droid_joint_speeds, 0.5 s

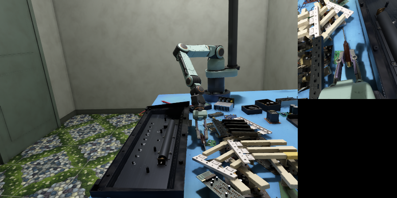R joints 46 79 50 85 11 -16 123, 572 -106 31, 76 6 -64, 10 -99 3, 15. Camera 1275 -125 391, -93 -23 -28, -21 97 -10

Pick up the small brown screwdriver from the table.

[-0.17, -0.45, -0.30, 0.16, -0.12, 0.03, -0.98, 1.00]
